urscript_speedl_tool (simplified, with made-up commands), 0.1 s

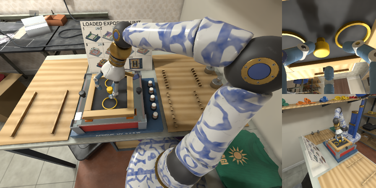R -145 422 342, -38 92 -10, -47 -29 -84, 52, tips 0 -34 146, 29 17 147, -29 17 146. Base. Head -5 53. Camera 579, 0 80 60, 100 0 0

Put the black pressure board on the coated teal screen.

speedl(in_tool([-0.006, -0.003, -0.032, 0.00, 0.00, 0.00]), a=5)
rq_move(165)
set_thumb([0.000, 0.000, 0.000])
set_index([0.000, 0.000, 0.000])
set_middle([0.000, 0.000, 0.000])
set_base([0.000, 0.000, 0.00])
set_head([0.00, 0.00])
